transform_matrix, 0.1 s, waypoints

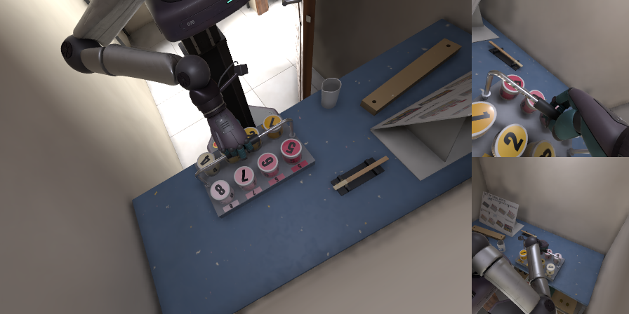R 422 -70 135, 2 0 -100, 100 3 2, 0, tips 16 47 119, 24 53 123, 3 51 120, -10 42 57, -21 41 52. Base. Camera 733 -88 697, -47 -2 -88, 43 87 -25
matrix: -0.032 0.999 0.023 0.422 0.999 0.032 0.004 -0.070 0.003 0.023 -1.000 0.135; gripper: 0.000; thumb: 0.016 0.047 0.119; index: 0.024 0.053 0.123; middle: 0.003 0.051 0.120; ring: -0.010 0.042 0.057; little: -0.021 0.041 0.052
base: 0.000 0.000 0.000

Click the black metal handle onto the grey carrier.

matrix: -0.023 1.000 0.017 0.422 1.000 0.023 0.004 -0.070 0.004 0.017 -1.000 0.128; gripper: 0.001; thumb: 0.020 0.073 0.103; index: 0.020 0.038 0.115; middle: 0.005 0.040 0.114; ring: -0.010 0.042 0.056; little: -0.021 0.042 0.051
